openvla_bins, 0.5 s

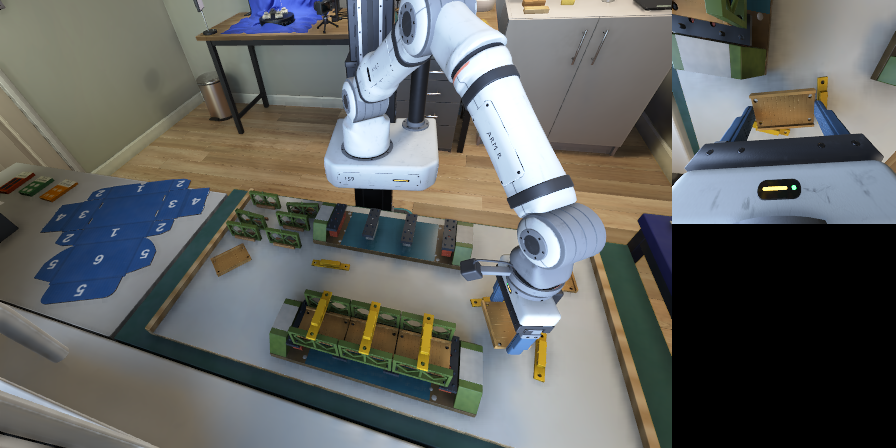R 295 169 543, 10 69 71, 6 -72 69, 85. Camera 599, -10 -69 -72

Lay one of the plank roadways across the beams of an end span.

112 82 133 120 82 80 177
